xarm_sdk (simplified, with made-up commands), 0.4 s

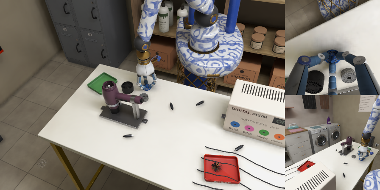R 245 -290 20, 0 1 -100, 97 26 0, 22, tips 0 -19 146, 16 10 146, -17 9 146. Base. Camera 1210 -165 935, -69 -11 -71, -7 99 -9
arm.set_servo_cartesian([244.8, -289.9, 19.9, -179.9, -0.5, 105.0])
arm.set_gripper_position(132)
arm.move_thumb(0.0, -18.9, 146.5)
arm.move_index(16.4, 9.5, 146.3)
arm.move_middle(-16.6, 9.4, 146.4)
base.move(0.0, 0.0, 0.0)

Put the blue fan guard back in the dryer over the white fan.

arm.set_servo_cartesian([245.4, -290.3, 18.2, -180.0, -0.4, 105.0])
arm.set_gripper_position(88)
arm.move_thumb(0.0, -13.9, 146.5)
arm.move_index(12.4, 7.5, 146.3)
arm.move_middle(-12.6, 7.4, 146.4)
